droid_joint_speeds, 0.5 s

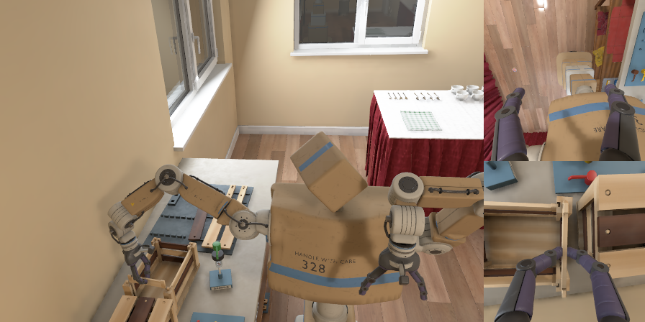R joints 42 123 -86 81 -56 45 63, 34 -668 170, 10 24 -97, 99 -11 7, 0, tips 0 -8 145, 0 8 146. L joints 152 17 -94 108 -84 60 -88, 250 132 439, 0 0 -100, 0 -100 0, 126, tips 0 75 146, 0 -74 147. Torso joints 532. Base. Camera 1016 -81 1271, -85 -17 -50, -16 98 -6

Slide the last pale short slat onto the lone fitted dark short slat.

[0.02, -0.02, -0.03, -0.02, 0.02, 0.00, 0.01, 1.00, 0.000, 0.000, 0.000, 0.000, 0.000, 0.000, 0.00, 0.00, 0.00, 0.00, 0.00, 0.00, 0.00, 0.00, 0.000, 0.000, 0.000, 0.000, 0.000, 0.000, 0.000, 0.000, 0.000, 0.000]
